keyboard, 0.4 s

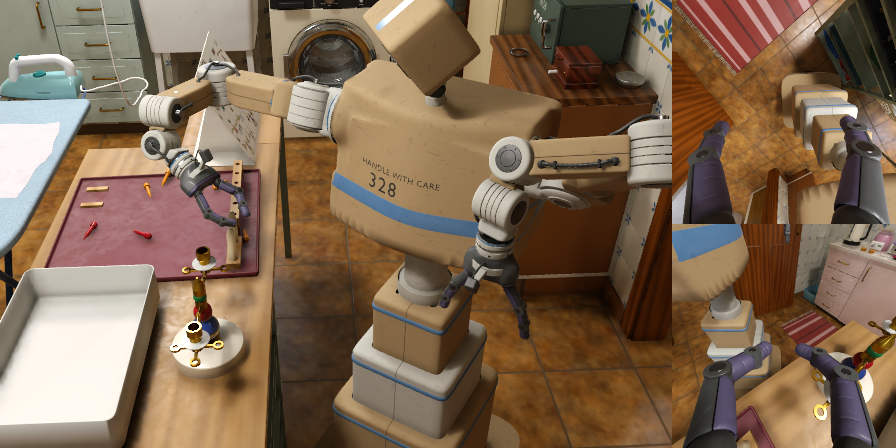R -223 867 1245, 72 47 -51, -58 -1 -82, 26, tips 0 -22 146, 0 21 146. L 245 853 914, 0 100 0, -85 0 53, 126, tips 0 75 146, 0 -74 147. Base. Camera 1894, -1 58 81, 100 1 0

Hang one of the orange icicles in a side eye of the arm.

R> a34 f38 w86 i1 e7 j1
